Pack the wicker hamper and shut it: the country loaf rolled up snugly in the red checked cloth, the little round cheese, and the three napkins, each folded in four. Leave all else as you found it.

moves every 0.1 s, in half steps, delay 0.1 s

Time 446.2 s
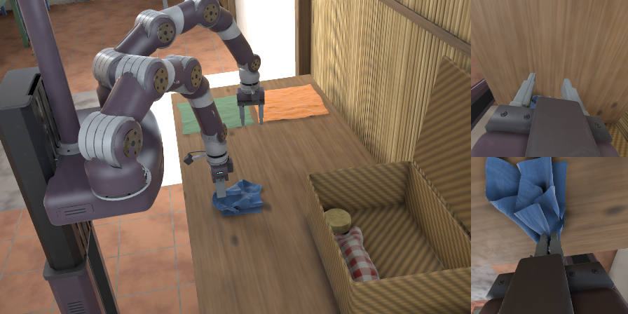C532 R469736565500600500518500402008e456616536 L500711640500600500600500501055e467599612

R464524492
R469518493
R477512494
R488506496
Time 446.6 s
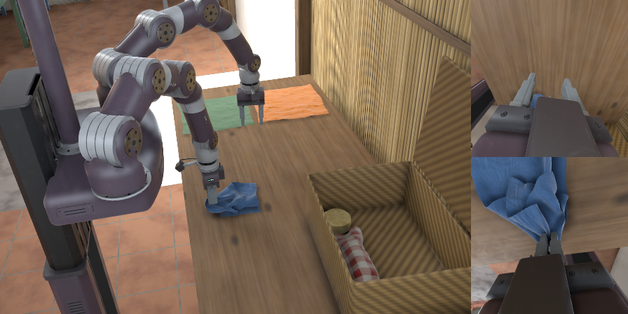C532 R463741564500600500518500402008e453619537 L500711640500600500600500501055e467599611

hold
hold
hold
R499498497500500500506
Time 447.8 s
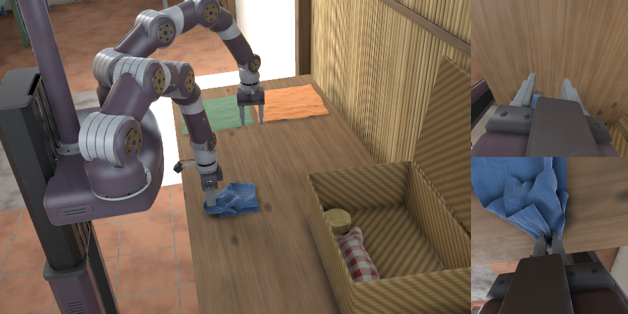C532 R463741564499600500518500402014e453620537 L500711640500600500600500501055e467599611

hold
R498496499
hold
R498498499500500500507
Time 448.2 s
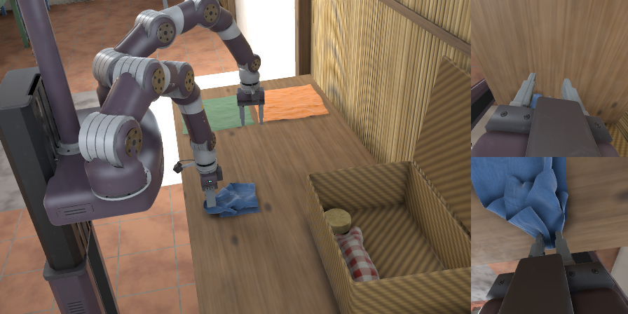C532 R463741564500600500518500402025e452619537 L500711640500600500600500501055e467599611

hold
R499496497500500500505
R501488496500498500500 L499498494
R503480492500494500503 L497500491501498498500
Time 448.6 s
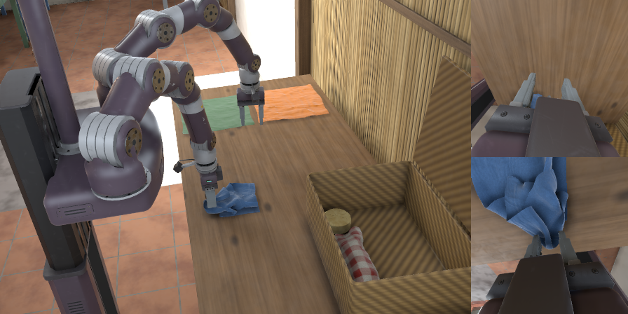C532 R463740564500600500518500402037e453619537 L500711640500600500600500501055e467599611

R505472489500490500500 L496504485
R506464487500488500503 L495506482500498500496
R507464483500488500500 L495508479
R509468484500486500500 L493508478
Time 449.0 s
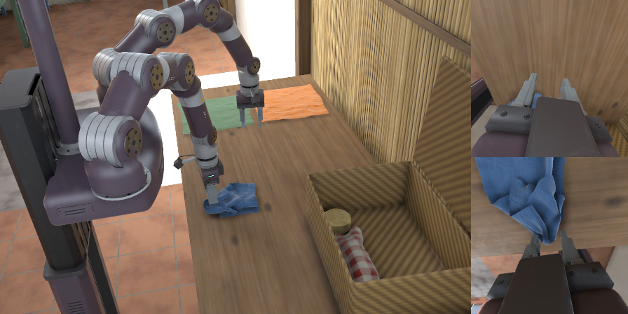C532 R465733562500600501527501404043e454611535 L499713636500600500600500502051e468599610

R510476485500484500500 L493510478500498500500
R510484485498484499504 L494510477
R510492485498482499500 L493510475
R510498485500480500500 L494510474500498500497
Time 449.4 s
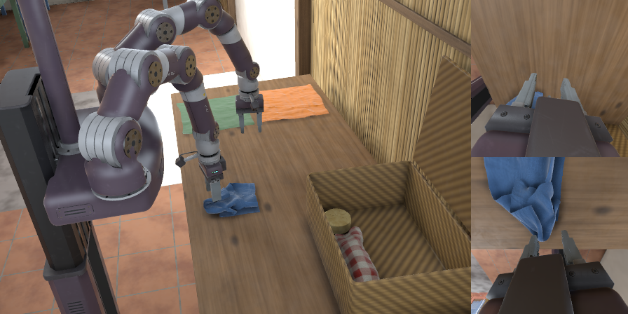C532 R467730559500600500539500408047e456608534 L498716632500600500600500503051e469599609

R515500486500478500500 L493512471
R516500484500476500500 L493514471500498500500
R519500484500474500500 L493514468500498500500
R520500485500470500503 L491516464500496500500
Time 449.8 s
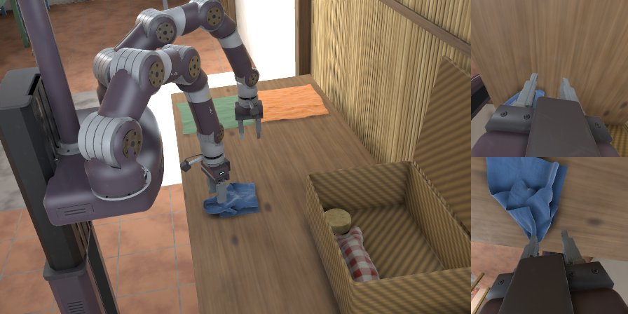C532 R471730556500600500555500416047e459608532 L497719626500600500600500505048e471600606

R520502485500468500500 L491518464
R521502483501466498500 L492518463501498498500
R523502484501464498500 L490518462501496498500
R524502483500464500500 L491518460500496500497
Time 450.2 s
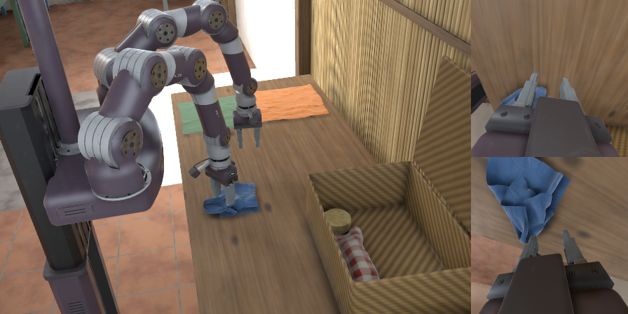C532 R475731554500600500572501430050e461608531 L496723619500600500600500507048e472601604

R524502483498464499500 L490520459
R525502485499462497503 L491520460500498500500
R525502485501462498500 L490520462500496500500
R524502483500462500500 L490520462500496500500
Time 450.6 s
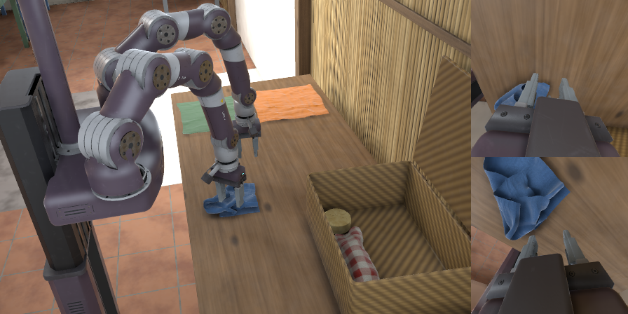C532 R481731551500600500589500453053e465609529 L494728611500600500600500509045e475604600

R523502484500464500500 L490520462
R522502486500464500500 L492518463500496500500
R522502486501466498500 L491518464
R522502486501468498500 L491516467
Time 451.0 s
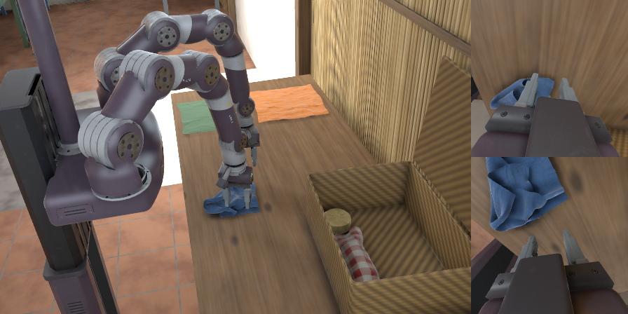C532 R487732548500600500598501482053e470610526 L492733602499600500599501512045e478608595

R518502488498470499500 L492514470501498498500
R517500490498472499503 L493514471
R515500489500476500500 L494512474500498500500
R514502490501480498500 L494510477500498500500
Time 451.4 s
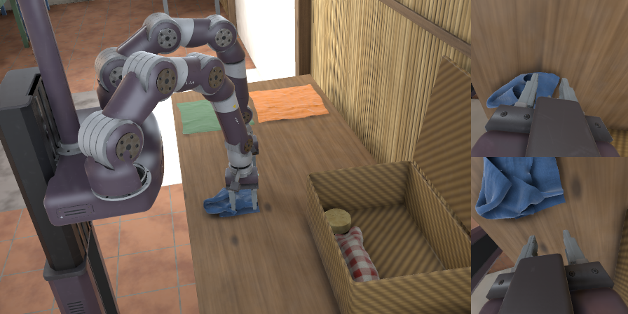C532 R491733546499600500600501503053e473611524 L491736596500600500599500513045e479611591

R512502494501484498500 L494508481500498500500
R509500494500486500500 L494506484
R505498496500490500500 L496504488500498500500
R502498497500494500500 Le510502502
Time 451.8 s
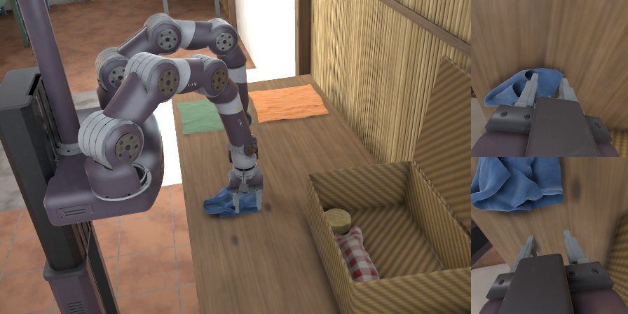C532 R493733545500600500599500514056e474612523 L491738593500600500599500515045e480612589

L498500496
hold
hold
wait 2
L497500498
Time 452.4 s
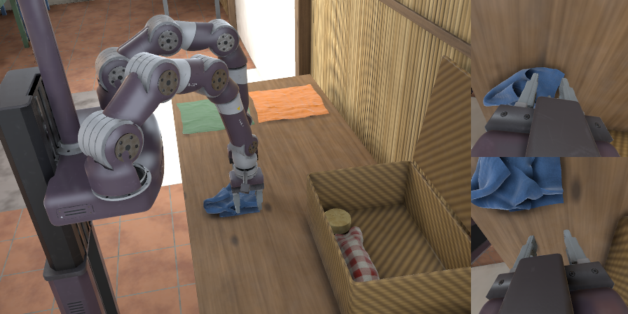C532 R493733545500600500599500515056e474612523 L491739593500600500599500515045e481612589

L498506496
L498512496
L498518496
L499520494
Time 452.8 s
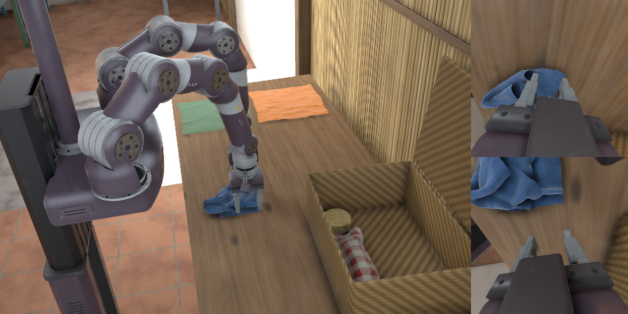C532 R493733545500600500599500515056e474612523 L491741593499600500599501515045e481615589

L499518494
L498516496
L498512496501500498504
L498510496
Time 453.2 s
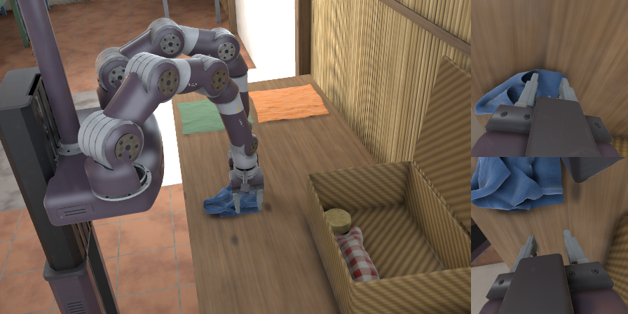C532 R493733545500600500599500515056e474612523 L491745592500600500599500515049e481619588

L497510498500500500504
L497508498
L495506497
R499498497 L495504497
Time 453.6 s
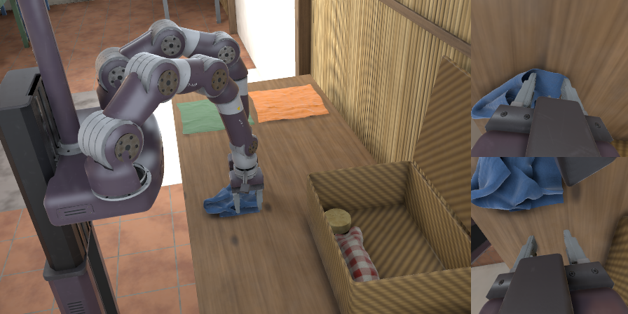C532 R493733545500600500599500515056e474612523 L490748592500600500599500515053e481621588

L497502498
hold
L497502498500500500496
hold
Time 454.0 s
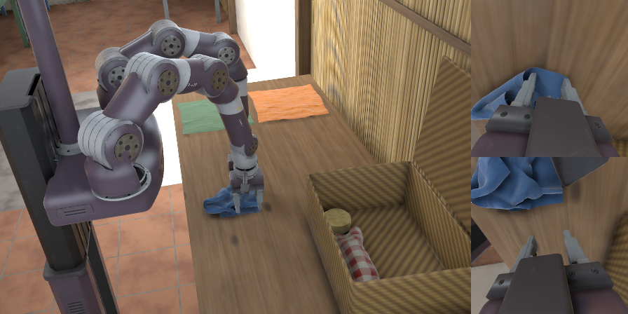C532 R493733544500600500599500515056e474612523 L490748592500600500599500515048e481622588

hold
hold
L497502498500500500495
hold
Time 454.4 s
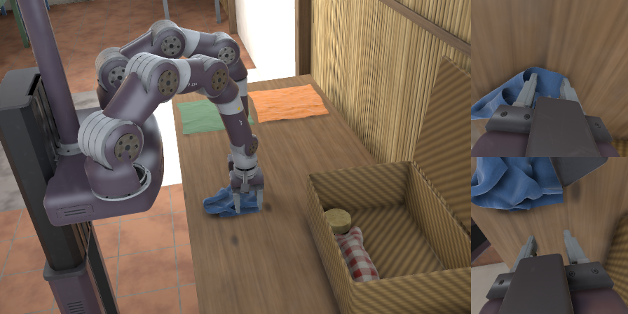C532 R493733544500600500599500515056e474612523 L490748592501600500599499515044e481622588

L497502498499500502497
hold
hold
hold
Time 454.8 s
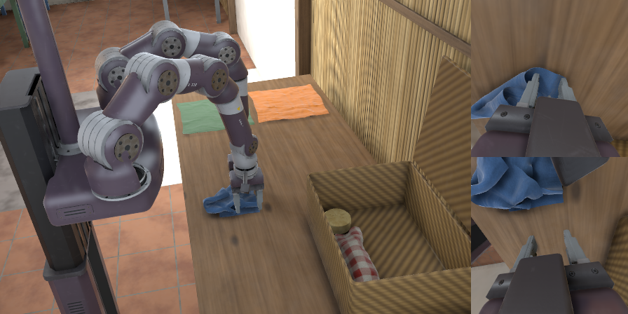C532 R493733544500600500599500515056e474612523 L490748592500600500599500515041e481622588

L497502498500500500497
hold
hold
hold
L497502498499500502495
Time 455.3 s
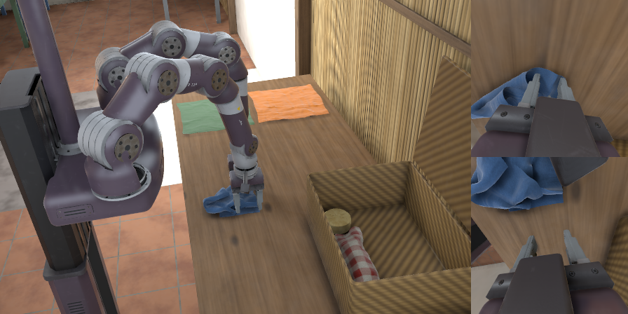C532 R493733544500600500599500515056e474612523 L490748592501600500599499515038e481621589

hold
L497502498500500500497
hold
hold
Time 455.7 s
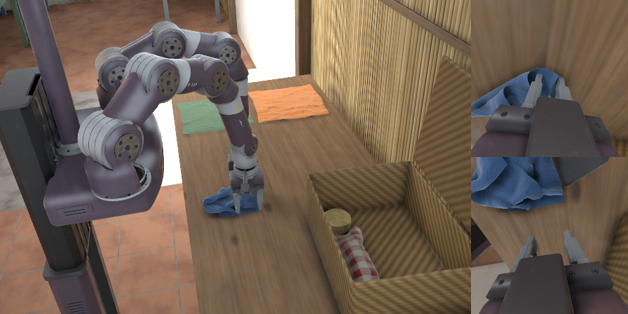C532 R493733544500600500599500515056e474612523 L490748592501600500599499515030e481621589

L495502497501500503497
hold
L495502497500500500497
hold
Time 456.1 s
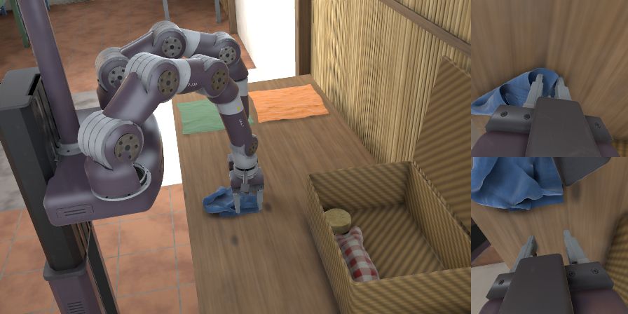C532 R493733544500600500599500515056e474612523 L490748592500600500599500515025e481621588

hold
hold
L497502498501500503497
hold
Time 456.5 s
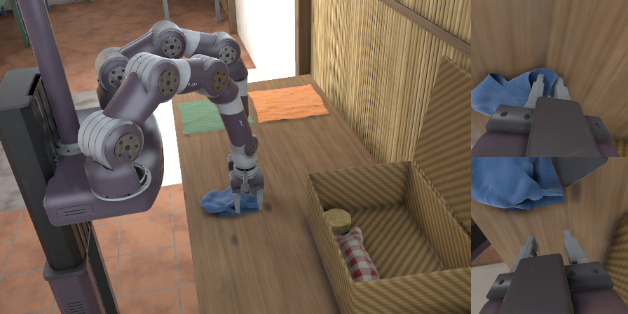C532 R493733544500600500599500515056e474612523 L490748592500600500599500515022e481621588

L497502498500500500500
hold
L497502498500500500495
hold
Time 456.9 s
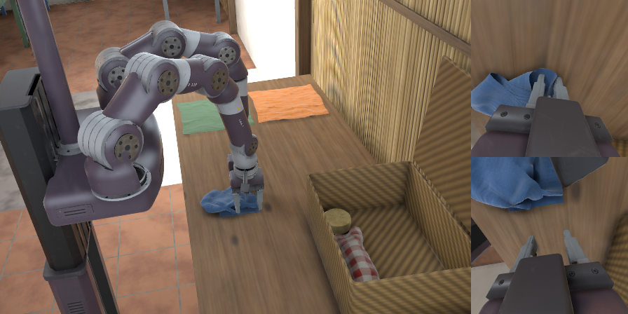C532 R493733544500600500599500515056e474612523 L490748592501600500599499515017e481621588

L497502498500500500497
hold
L497502498499500502496
hold
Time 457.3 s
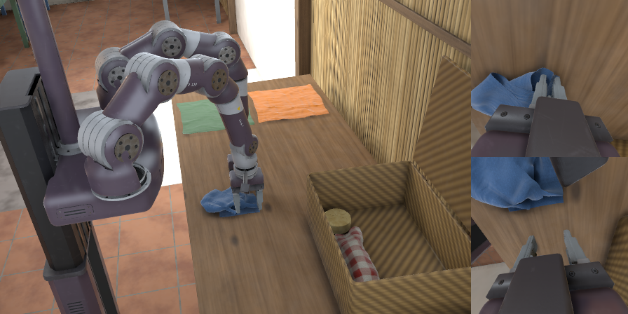C532 R493733544500600500599500515056e474612523 L490748592500600500599500515011e481621589

hold
L497502498500500500500
L497502498500500500497
hold
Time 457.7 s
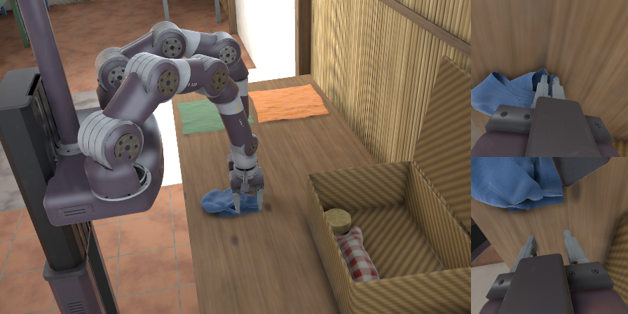C532 R493733544500600500599500515056e474612523 L490748592500600500599500515006e482621589

hold
hold
L495502497500500500495
hold
hold
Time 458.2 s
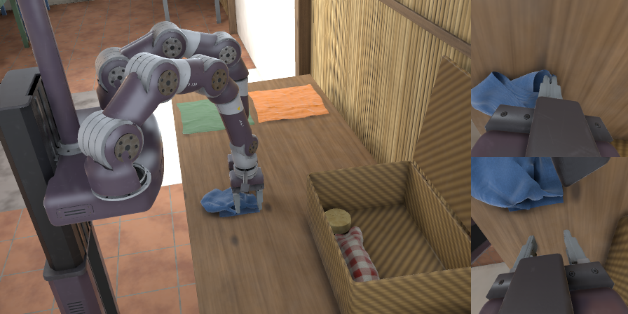C532 R493733544500600500599500515056e474612523 L490748592501600500599499515002e482621589

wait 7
L497494501
L499488504
L503480509
L506476512
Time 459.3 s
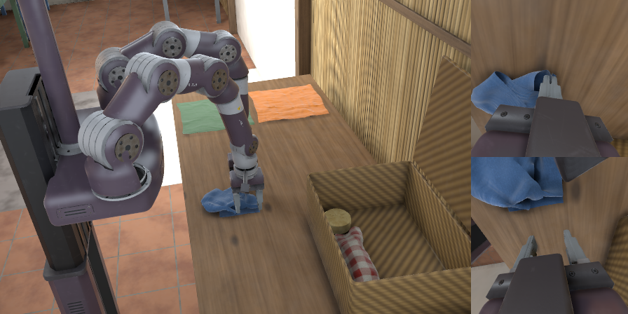C532 R493733545500600500599501515056e474612523 L490746592500600500599500515002e482620589

L506478512e493484507
R498500499 L507484515e490490508
R498500503 L505488518e493494514
R500498507 L503490524e495494518
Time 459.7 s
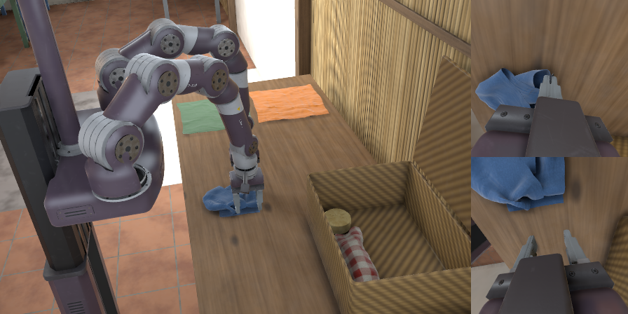C532 R493734545500600500599500515056e474612523 L492742596500600500599500515002e480616592

R499500512e502502504 L504492529e492498519
R498502513e497508508 L503492531e496500512
R499504516 L503492534
R500502517 L502492533
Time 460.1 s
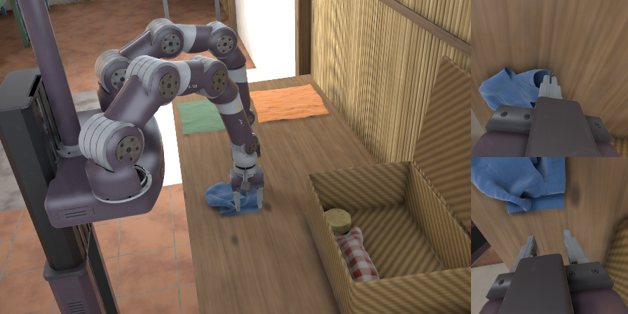C532 R493734548500600500599500515056e474614525 L493741604500600500599500515002e478616596

R500502517 L503494534
R499504519 L501494534
R499504519 L500494532
R500502517 L500496529502500501500
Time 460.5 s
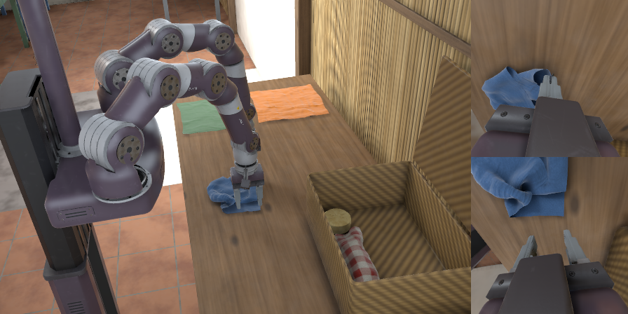C532 R494735552500600500599500515056e473616526 L494740610500600500599500515002e477616600

R500502514 L500496524
R501500513 L501496520
R498500506 L500496514
R499500504 L499496509
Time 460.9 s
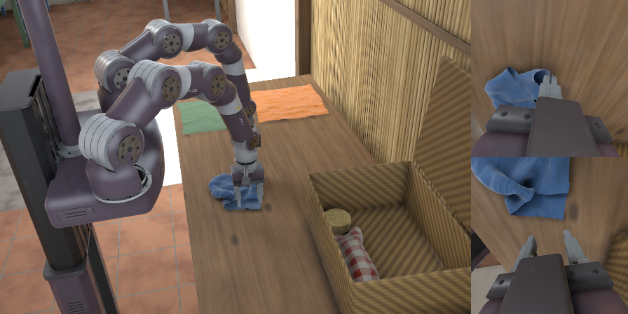C532 R494736556500600500599501515056e472618528 L494740616500600500599500515002e475616604

hold
R498498499 L498498499
hold
hold
R499502504500506500500
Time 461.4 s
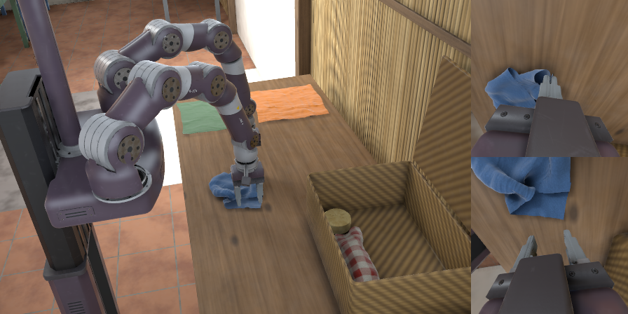C532 R494736556500600500599500515056e472618528 L494740617500600500599500515002e475616604

R501508513500514500500
R500514522500522500500
R500518529501528498497
R501520530501530498500
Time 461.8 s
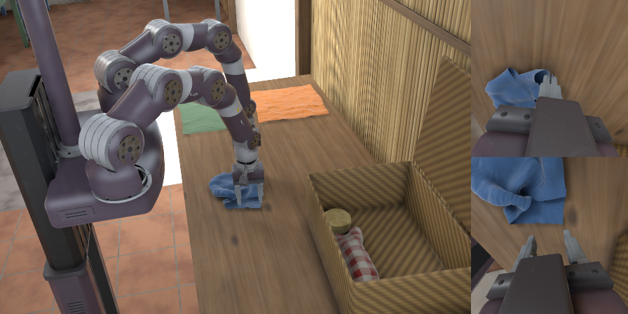C532 R494739561500600500600500499053e471623530 L494740617500600500599500515002e475616604

R501520527502526501500
R501520520502516501500
R499520512501508498500
R498518506
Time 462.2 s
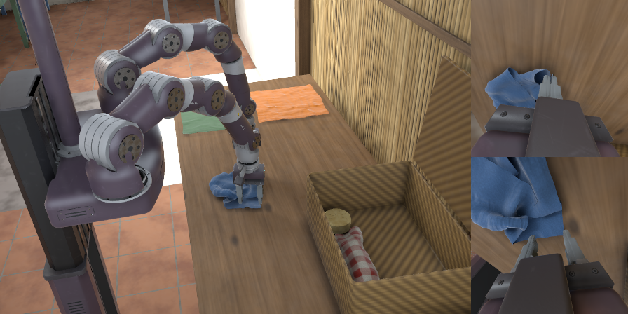C532 R495743565499600500599501486053e471629531 L494740617500600500599500515002e475616604

R499518504
R499518502
R499516502
R498512499
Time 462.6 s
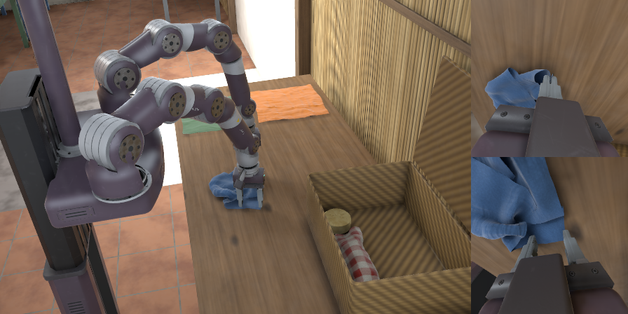C532 R495748567500600500599500486053e470634531 L494740617500600500599500515002e475616604

R498508499
hold
hold
R498502499500500500496
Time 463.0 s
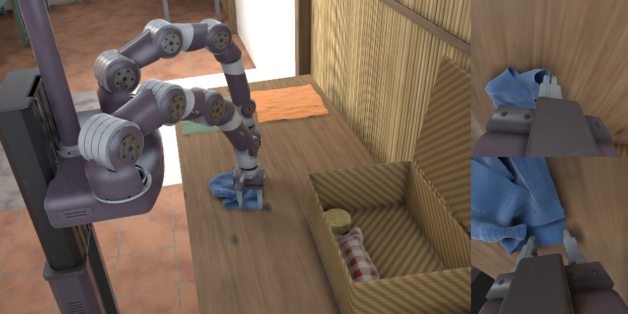C532 R495749567500600500599500486053e470637531 L494740617500600500599500515002e475616604

hold
hold
R498502496502500501497
hold
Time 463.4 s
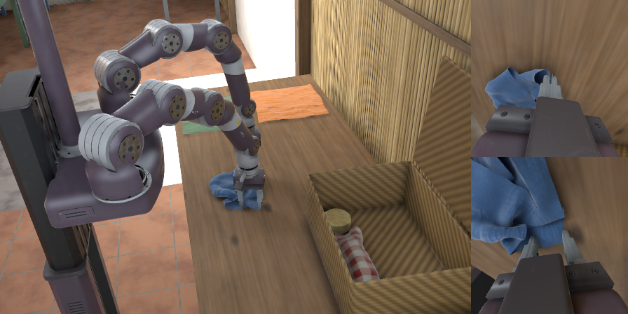C532 R495749567500600500599500486046e470637531 L494740617500600500599500515002e475616604

hold
hold
R498502496500500500497
hold
hold
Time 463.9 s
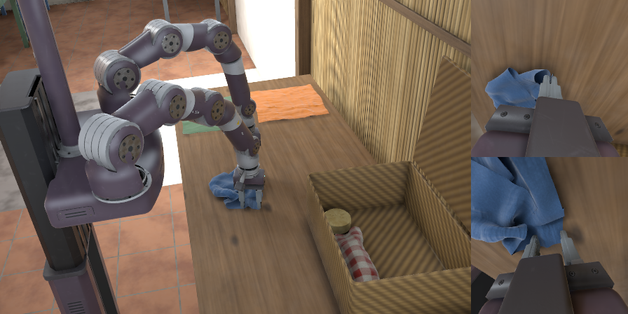C532 R495749567500600500599500485043e470637531 L494740617500600500599500515002e475616604

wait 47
R498502496500500500495
hold
hold
R498502496500500500497
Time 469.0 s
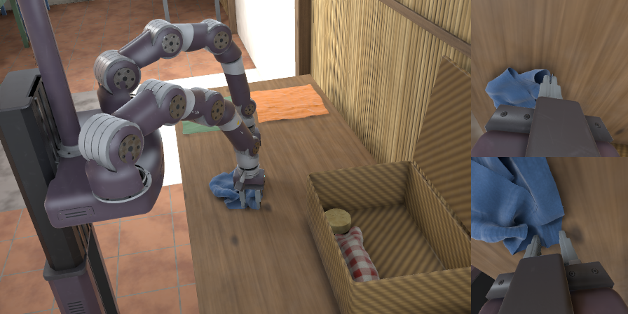C532 R495749567500600500599500485038e470637531 L494740617500600500599500515002e475616604

hold
hold
R498502496500500500497
hold
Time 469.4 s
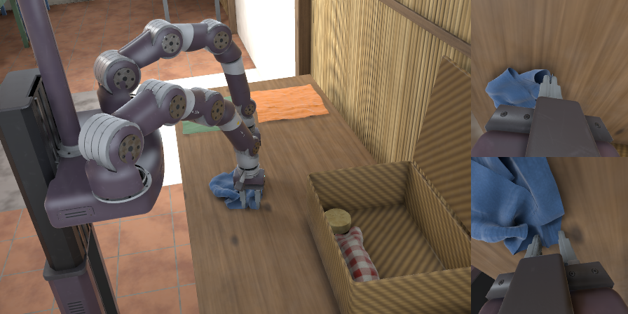C532 R495749567500600500599500485033e470637531 L494740617500600500599500515002e475616604

R496502495500500500497
hold
hold
R498502496499500502497
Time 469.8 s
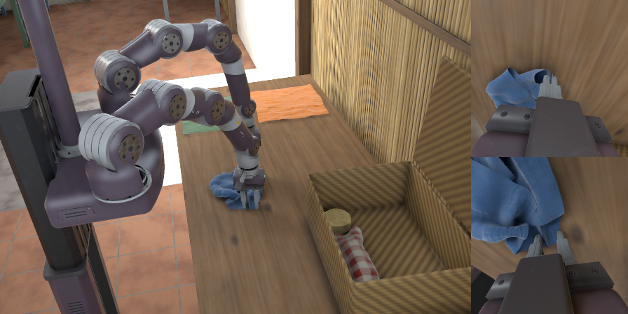C532 R495749567500600500599500485030e470636531 L494740617500600500599500515002e475616604

hold
R498502496500500500500
hold
R498502496500500500495
